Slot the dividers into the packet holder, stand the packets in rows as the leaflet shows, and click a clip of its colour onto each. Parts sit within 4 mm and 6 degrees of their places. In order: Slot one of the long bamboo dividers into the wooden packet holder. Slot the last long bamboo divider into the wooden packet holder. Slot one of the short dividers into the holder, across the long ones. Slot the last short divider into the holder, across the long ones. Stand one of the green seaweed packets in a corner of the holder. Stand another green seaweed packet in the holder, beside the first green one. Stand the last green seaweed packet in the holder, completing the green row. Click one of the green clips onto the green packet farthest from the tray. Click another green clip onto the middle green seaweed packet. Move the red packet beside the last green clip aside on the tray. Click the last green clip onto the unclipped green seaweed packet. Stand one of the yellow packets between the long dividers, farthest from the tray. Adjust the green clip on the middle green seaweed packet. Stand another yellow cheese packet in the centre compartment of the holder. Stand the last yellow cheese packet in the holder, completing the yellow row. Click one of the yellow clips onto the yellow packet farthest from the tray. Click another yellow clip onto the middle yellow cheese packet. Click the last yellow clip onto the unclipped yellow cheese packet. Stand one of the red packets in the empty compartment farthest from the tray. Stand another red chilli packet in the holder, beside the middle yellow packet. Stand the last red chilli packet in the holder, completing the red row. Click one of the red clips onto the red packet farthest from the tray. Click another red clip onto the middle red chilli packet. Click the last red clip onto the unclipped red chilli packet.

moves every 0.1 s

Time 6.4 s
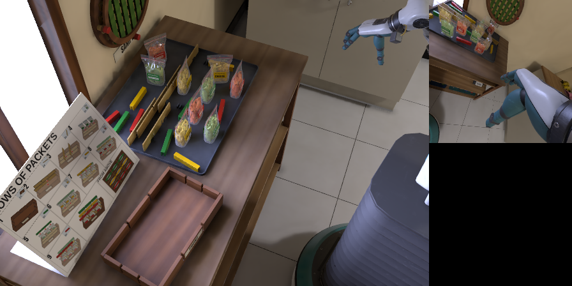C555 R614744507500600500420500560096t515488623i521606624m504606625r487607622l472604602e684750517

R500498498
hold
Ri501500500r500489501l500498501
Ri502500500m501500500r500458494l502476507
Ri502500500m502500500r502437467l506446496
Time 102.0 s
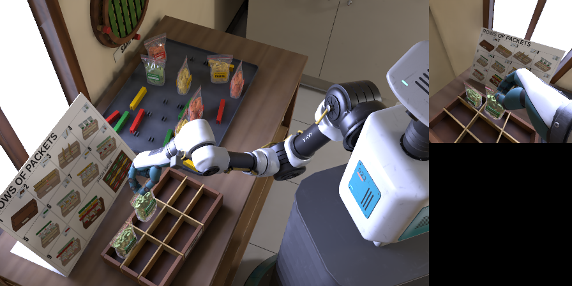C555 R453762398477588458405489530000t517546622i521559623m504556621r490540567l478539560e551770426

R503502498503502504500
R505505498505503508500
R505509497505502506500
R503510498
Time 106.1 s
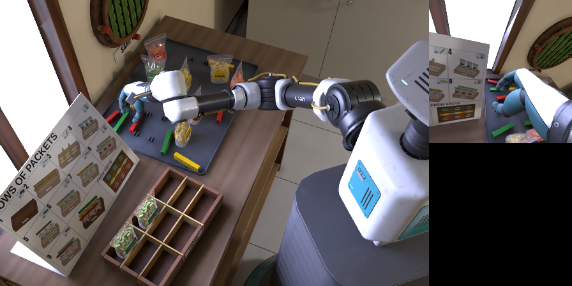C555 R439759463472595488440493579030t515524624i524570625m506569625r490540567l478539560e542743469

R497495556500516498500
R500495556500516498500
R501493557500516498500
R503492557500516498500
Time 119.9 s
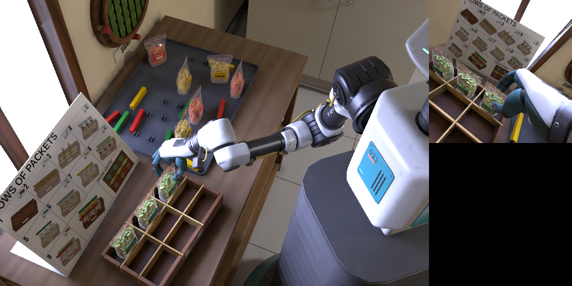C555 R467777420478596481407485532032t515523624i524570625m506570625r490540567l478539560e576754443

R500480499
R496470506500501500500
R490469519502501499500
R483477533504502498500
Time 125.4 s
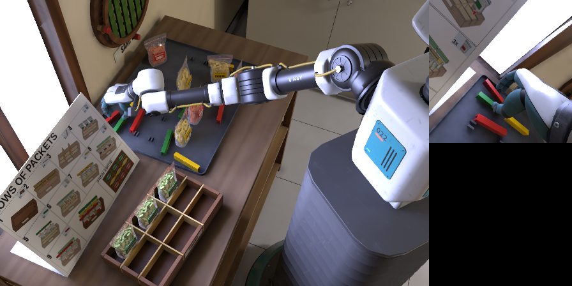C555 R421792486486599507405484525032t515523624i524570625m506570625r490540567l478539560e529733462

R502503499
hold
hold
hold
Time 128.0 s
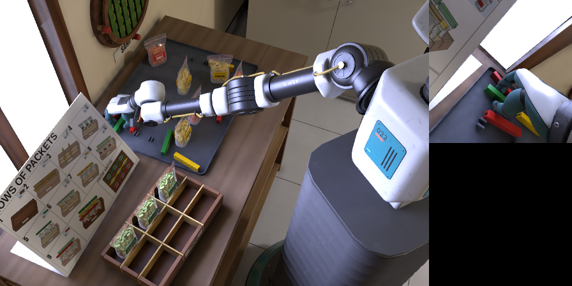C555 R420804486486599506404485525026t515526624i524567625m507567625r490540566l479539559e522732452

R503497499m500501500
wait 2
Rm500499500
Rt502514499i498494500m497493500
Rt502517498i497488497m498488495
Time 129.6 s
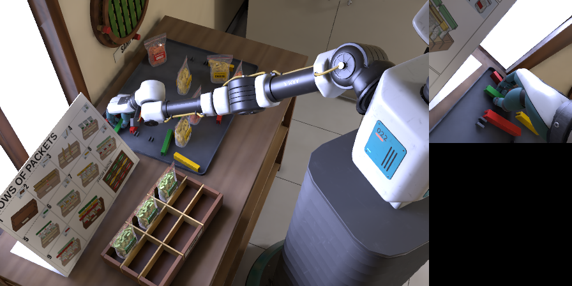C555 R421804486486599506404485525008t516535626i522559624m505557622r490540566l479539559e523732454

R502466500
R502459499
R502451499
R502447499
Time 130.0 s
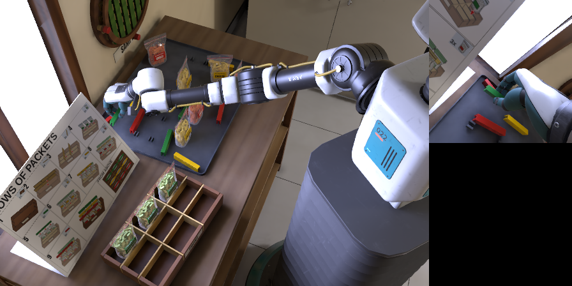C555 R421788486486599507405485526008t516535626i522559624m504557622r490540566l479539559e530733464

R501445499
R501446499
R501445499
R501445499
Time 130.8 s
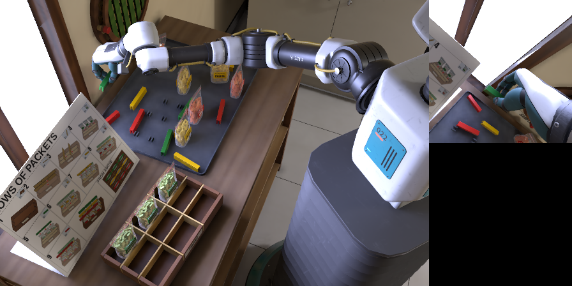C555 R421746486486599507405485526008t516535626i522559624m504557622r490540566l479539559e531715482

R501462499
R501469500
R502482500
hold
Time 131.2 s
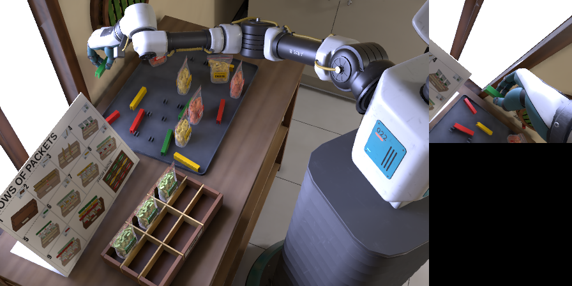C555 R421734486486599506405485525008t516535626i522559624m504557622r490540566l479539559e530709484

hold
R501499499
hold
B500504500
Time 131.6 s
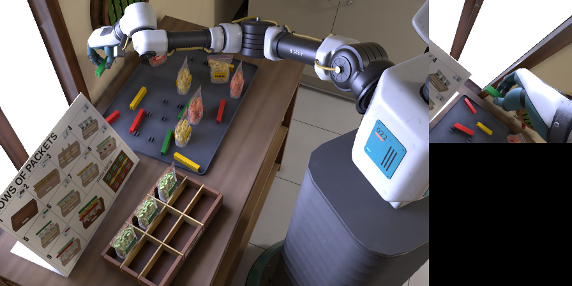C555 R421734486486599506404485525008t516535626i522559624m504557622r490540566l479539559e530709484

B499515500
B497531501
B496544501
B495552501
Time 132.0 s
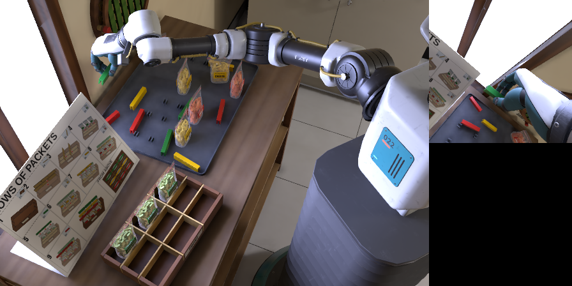C555 R425734477486599506404485525008t516535626i522559624m504557622r490540566l479539559e535709475

B496552501
B496545501
B497533500
B498517500
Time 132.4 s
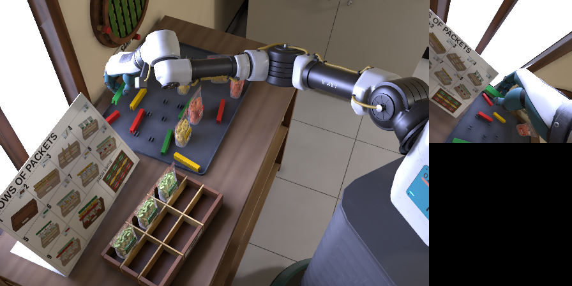C555 R437733459486599507404484525008t516535626i522559624m504557622r490540566l479539559e545710459

hold
hold
hold
hold
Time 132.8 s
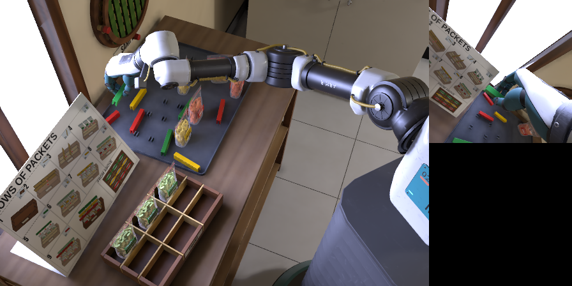C555 R436735461486599506404485525008t516535626i522559624m504557622r490540566l479539559e545710458

hold
hold
hold
hold
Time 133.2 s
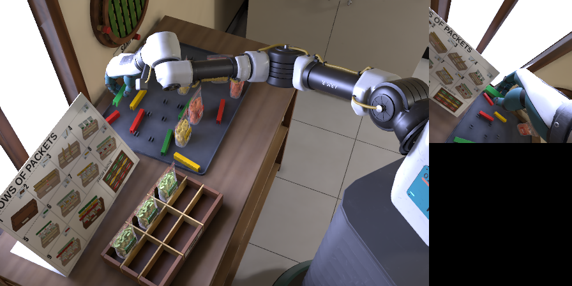C555 R437733459486599507404485525008t516535626i522559624m504557622r490540566l479539559e546709458

hold
hold
R502501486500501499500
R502504472499502498500
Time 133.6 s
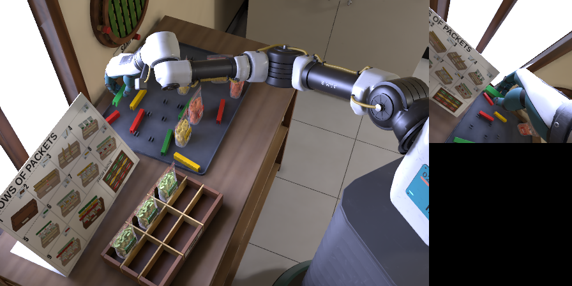C555 R436734459486599506404485525008t516535626i522559624m504557622r490540566l479539559e545710457

R501509457498502497500
R501512450499503496500
R500514444499503495500
R500514442498503495500
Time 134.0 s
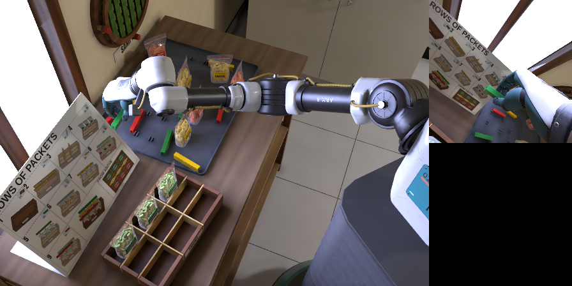C555 R437738442491599505405490529008t516535626i522559624m504557622r490540566l479539559e539723441

R501514442498504496500
R502514444498504496500
R502514444498504496500
R501514443498503495500
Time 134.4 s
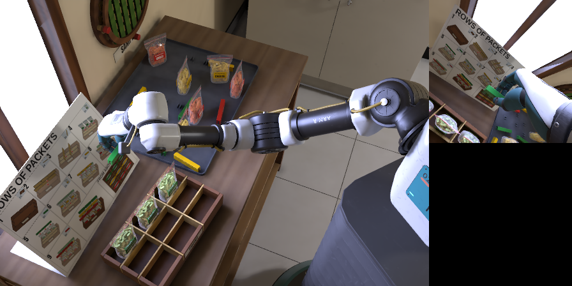C555 R437746416498600501406498535008t516535626i522559624m504557622r490540566l479539559e534731418

R501514443498503495500
R502513443497503496500
R502514443497504496500
R502514445498504496500
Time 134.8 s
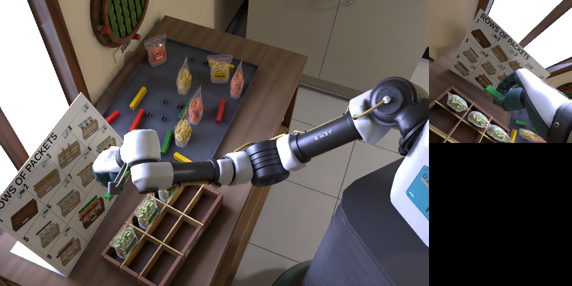C555 R437752393505600498408505539008t516535626i522559624m504557622r490540566l479539559e532732397

R501514447498503496500
R502515453498503497500
R502520468498502498500
R502523484
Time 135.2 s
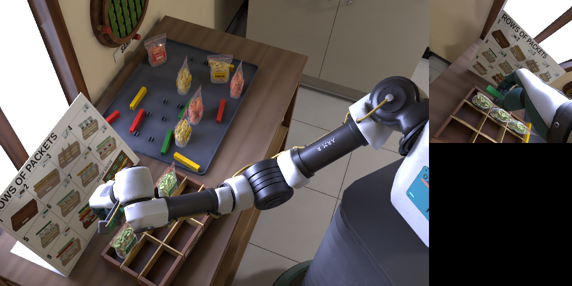C555 R437759374509599495410511543008t516535626i522559624m504557622r490540566l479539559e532729382

R501515497
R502505500
hold
R502498499
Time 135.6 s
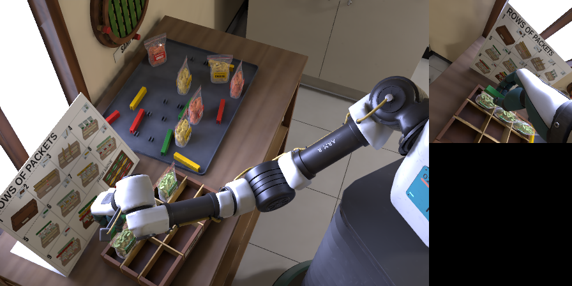C555 R437764374509599494410511543008t516535626i522559624m504557622r490540566l479539559e533730382

hold
R501500500499499500500
R500504501498497498500
R500508502498496498500
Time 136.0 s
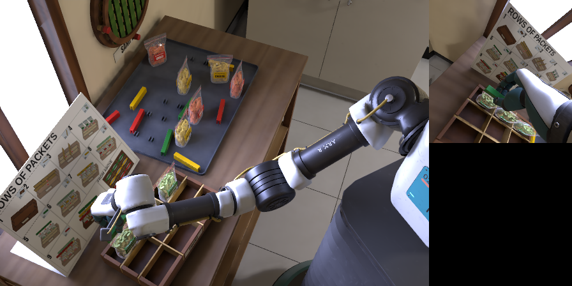C555 R437765374510599493410512541008t516535626i522559624m504557622r490540566l479539559e532730383

R501510501
R502513500
R502515499
R502517499
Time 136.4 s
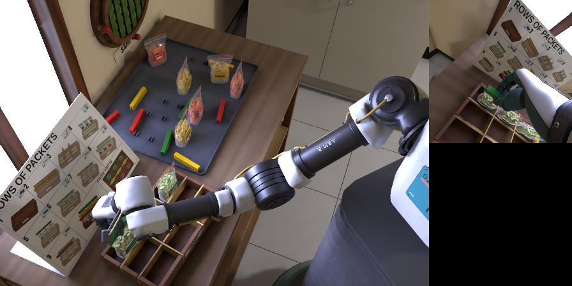C555 R437771374512599492409514539008t516535626i522559624m504557622r490540566l479539559e533730383

R502518500
R501514500
hold
hold
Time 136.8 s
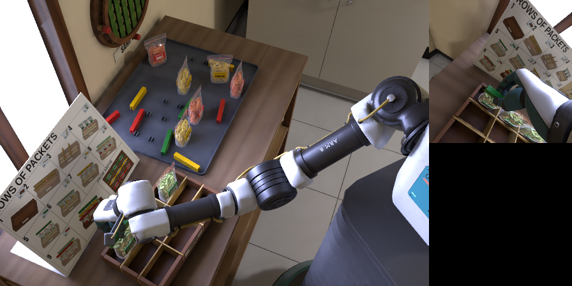C555 R437774374510599492409512539008t516535626i522558624m504557621r490540566l479539559e533730383

R502510500
R502507500
R503501499
R502494499
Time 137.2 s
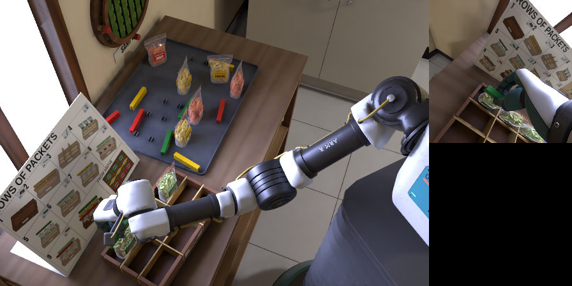C555 R437774374511599492409513539008t516535626i522559624m505557621r490540566l479539559e533731383

R502488499500500499500
R502486500
R502489500
hold
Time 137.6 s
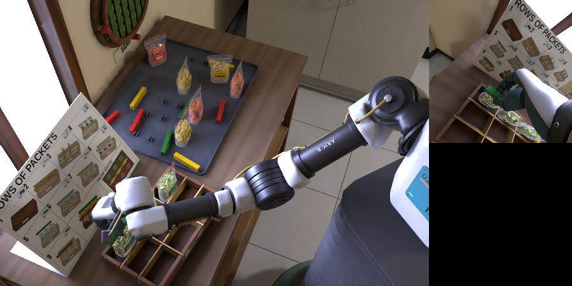C555 R437770374512599492409514539008t516535626i522559624m504557622r490540566l479539559e533730383

hold
hold
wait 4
R501498500
hold
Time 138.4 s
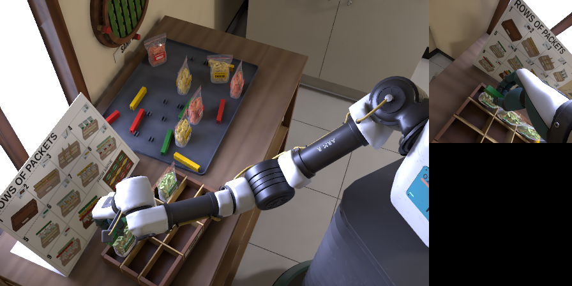C555 R437770374512599492409514539008t516535626i522559624m504557622r490540566l479539559e532730383

hold
hold
R503500499499501499500
R504503498
R504505499499501499500
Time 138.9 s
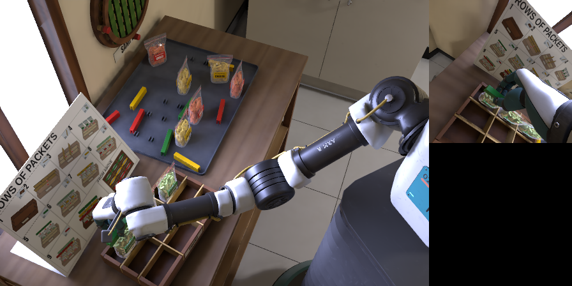C555 R437772374513599491409515540008t516535626i522559624m504557622r490540566l479539559e532730383

R503506499
hold
hold
R501498500
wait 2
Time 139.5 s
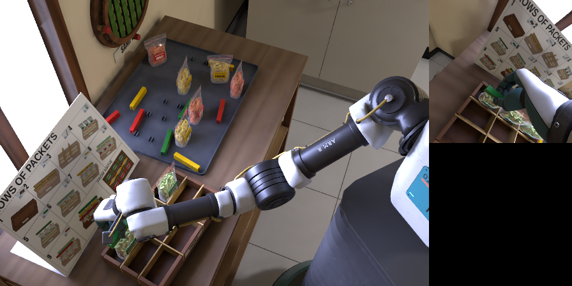C555 R437773374513599490410516540008t516535626i522559624m504557622r490540566l479539559e533730383

Rt501515496i500494498m500494497
Rt500499500i500499500m500499500
Rt500498500i500502500m500502500
Rt500496499i500504500m500504500
Rt499487499i500512501m500513502
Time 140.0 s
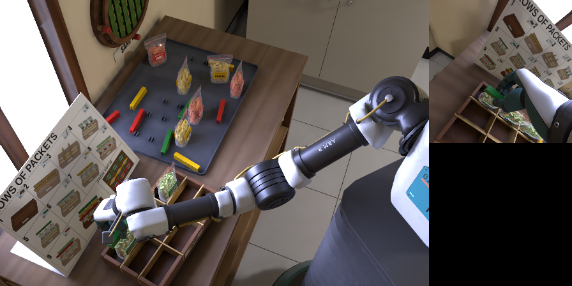C555 R437773374513599490410516540015t517531626i522562624m504560622r490540566l479539559e533730383

Rt499487498i501514501m501514502
Rt499493499i501508501m501508502
R502498499i501500500m501501501
Rt500502500m501499501
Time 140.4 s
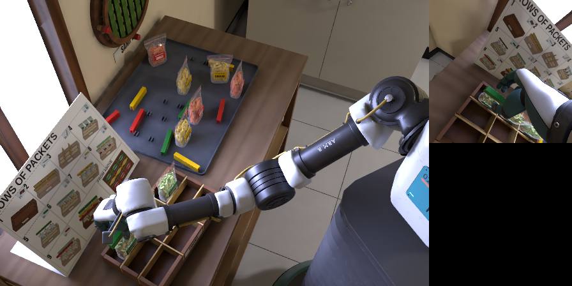C555 R437773374513599490410516540034t515521624i523572625m505570624r490540566l479539559e533730383

Ri501498500
hold
hold
R501491500t499500500
R501480500
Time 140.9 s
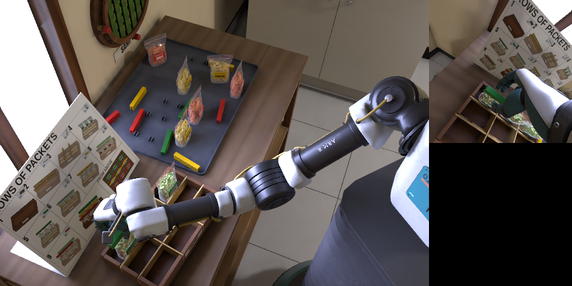C555 R437772374513599490410516540033t515523624i524570625m506570625r490540566l479539559e533730383

R503472507
R506472519502498500500
R510483534503496500500
R513496545504494499500
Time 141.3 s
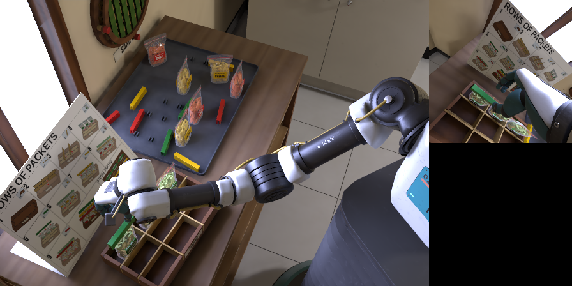C555 R440764383513599494408515537033t515523624i524570625m506570625r490540566l479539559e533732389

R515507551504494499500
R515509553504494499500
R515510553504494500500
R515509552504493500500
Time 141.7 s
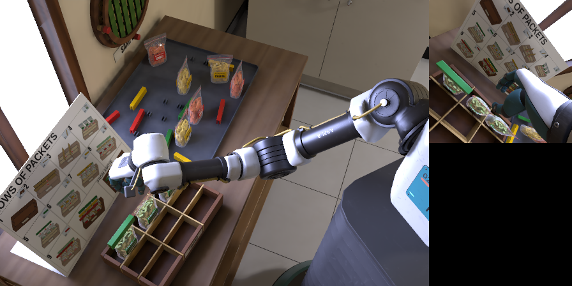C555 R445768405514599500405513530033t515523624i524570625m506570625r490540566l479539559e538738407

R515509552504493500500
R515509552505494500500
R515510552505494500500
R515510553504494500500
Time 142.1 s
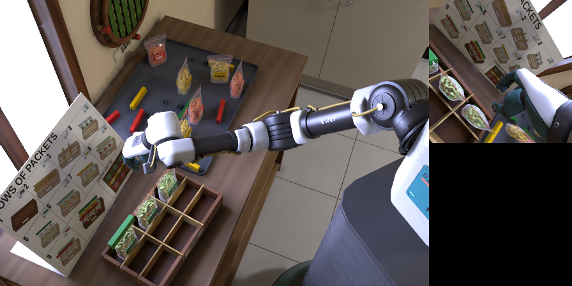C555 R451773426514599508403512522033t515523624i524570625m506570625r490540566l479539559e545738428

R515509553504494500500
R515509552504494500500
R515510552504494501500
R515511552504494501500
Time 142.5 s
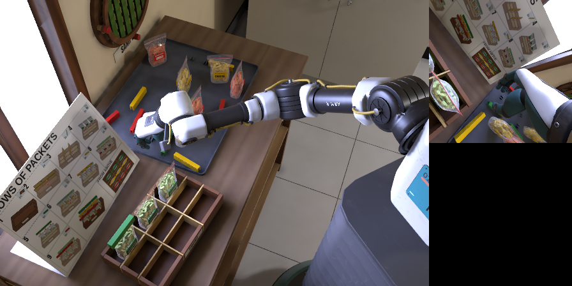C555 R457777448512598515402510514032t515523624i524570625m506570625r490540566l479539559e554730449

R513518545504495501500
R509528533503496500500
R506534520502498500500
R503531508
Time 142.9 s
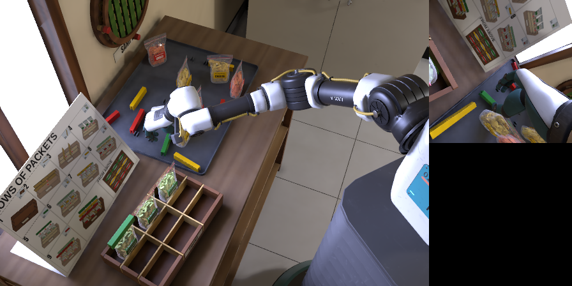C555 R460789461512597519401510509032t515523624i524570625m506570625r490540566l479539559e559727455

R501522501
R501510498
hold
hold
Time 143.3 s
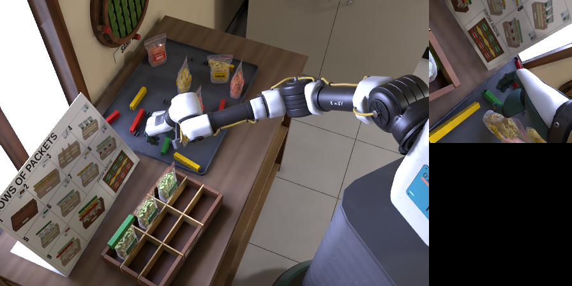C555 R460793461511597519401510510032t515523624i524570625m506570625r490540566l479539559e559731452

hold
R500506500
R500513500500499500500
R500518499
R500517499
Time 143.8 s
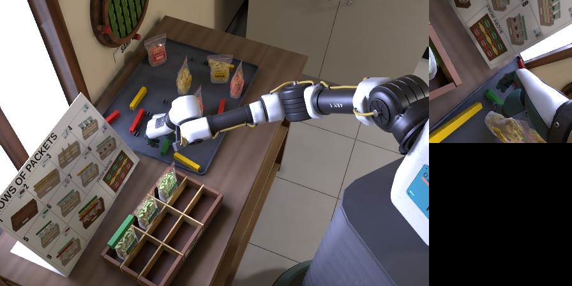C555 R460798461511597519401510509032t515523624i524570625m506570625r490540566l479539559e558733448

R501515499
R501513499
R501508499
hold
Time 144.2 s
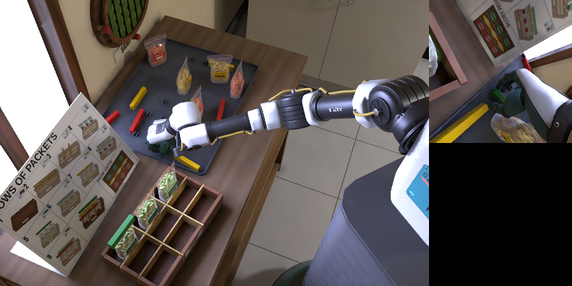C555 R460804461511598519401510509032t515523624i524570625m506570625r490540566l479539559e557736444

hold
hold
Rt501514500i498494500m497493501
Rt502518499i498489498m498489497
Rt502519498i498489498m499488496
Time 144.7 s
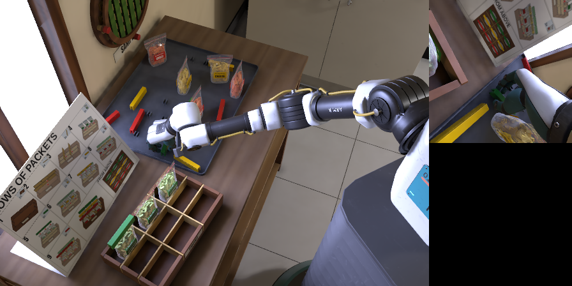C555 R460804461511598519401510509016t516533624i522565625m504564625r490540566l479539559e557736444

Rt503516497i499489497m501488495
Rt503523493i499488496m501489495
Rt503526490i499488495m500488493
Rt502527489
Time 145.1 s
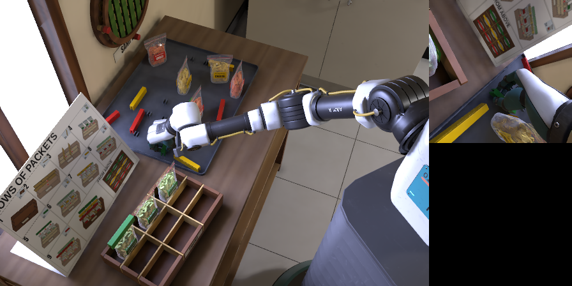C555 R460804461511597519401510509008t517537625i522561624m504559622r490540566l479539559e557736444

Rt502527489m500490494
hold
hold
hold
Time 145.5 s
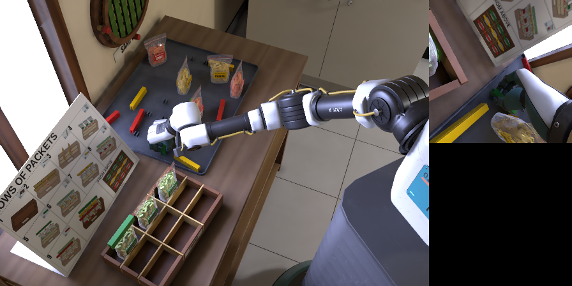C555 R460804461511598519401510509008t517537625i522562624m503559622r490540566l479539559e557736444

hold
hold
R500499499
hold
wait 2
